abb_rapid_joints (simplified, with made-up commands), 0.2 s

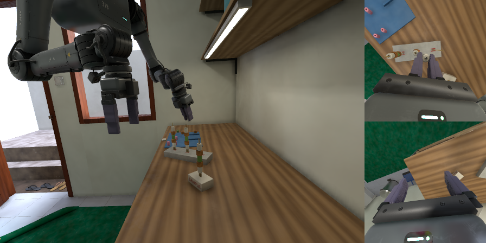R joints -33 -5 8 131 5 -98 -14, 239 -290 298, 0 0 -100, 0 100 0, 94. L joints 11 25 -64 103 12 -97 -74, 347 121 233, 22 31 -92, 82 -57 0, 18. Torso joints 733. Base. Camera 488 -696 394, -20 96 -21, 98 20 -6
T_ROB_R: MoveAbsJ [-32.7,-4.6,8.4,131.4,4.6,-98.3,-14.3], v10, fine, tool0;
T_ROB_R: g_MoveTo 94.0;
T_ROB_L: MoveAbsJ [11.5,24.7,-63.9,102.9,11.7,-96.7,-74.2], v10, fine, tool0;
T_ROB_L: g_MoveTo 17.8;
Set_torso [733.5];
Set_base [0.0,0.0,0.0];

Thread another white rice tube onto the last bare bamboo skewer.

T_ROB_R: MoveAbsJ [-32.7,-4.7,8.5,131.4,4.6,-98.3,-14.4], v10, fine, tool0;
T_ROB_L: MoveAbsJ [13.8,19.5,-62.1,96.5,10.4,-95.6,-75.5], v200, fine, tool0;
T_ROB_L: g_MoveTo 15.9;
